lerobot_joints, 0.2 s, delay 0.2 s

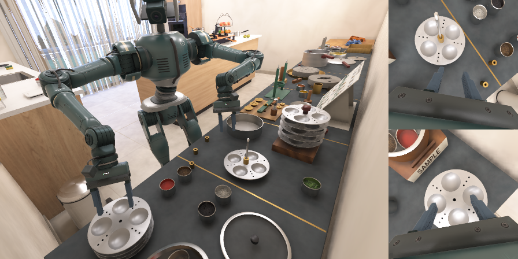R joints 91 67 -112 83 -108 48 47, 559 -483 882, 44 -16 -88, -34 -94 0, 76. L joints 78 29 -90 106 -120 69 48, 487 28 908, 36 -23 -90, -53 -85 1, 42. Torso joints 397. Base. Camera 1002 -474 1350, -72 46 -52, 57 82 -7
{"right_j1.pos": 91.3, "right_j2.pos": 66.6, "right_j3.pos": -111.7, "right_j4.pos": 82.7, "right_j5.pos": -107.9, "right_j6.pos": 48.4, "right_j7.pos": 46.5, "right_grip.pos": 69, "left_j1.pos": 78.1, "left_j2.pos": 29.2, "left_j3.pos": -90.1, "left_j4.pos": 105.6, "left_j5.pos": -120.1, "left_j6.pos": 69.4, "left_j7.pos": 48.5, "left_grip.pos": 38, "t1.pos": 397.4, "forward.pos": 0.0, "left.pos": 0.0, "turn_left.pos": 0.0}

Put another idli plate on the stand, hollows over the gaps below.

{"right_j1.pos": 91.3, "right_j2.pos": 66.5, "right_j3.pos": -111.7, "right_j4.pos": 82.7, "right_j5.pos": -107.9, "right_j6.pos": 48.4, "right_j7.pos": 46.6, "right_grip.pos": 69, "left_j1.pos": 74.9, "left_j2.pos": 33.3, "left_j3.pos": -92.5, "left_j4.pos": 113.9, "left_j5.pos": -122.6, "left_j6.pos": 66.3, "left_j7.pos": 44.1, "left_grip.pos": 38, "t1.pos": 397.4, "forward.pos": -0.3, "left.pos": 0.0, "turn_left.pos": 0.0}
